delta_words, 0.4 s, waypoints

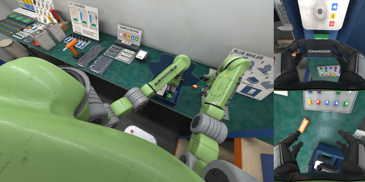R 470 562 329, 11 98 14, -21 16 -96, 102, tips 19 -59 146, 18 59 147, -18 59 147, -18 -59 147. L 263 609 341, 11 99 -7, 47 1 88, 64, tips 18 40 143, 18 -40 143, -18 -40 143, -18 41 143. Base. Camera 725, 0 88 47, 100 0 0

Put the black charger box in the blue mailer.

R right 16 down 33 away 61 tipnear 4 ccw 29 tipright 4 open 1t500500500i500500500m500500500r500500500 L right 15 down 59 near 3 tipright 1 close 15t500486497i500520497m500519496r500480497 B500500500
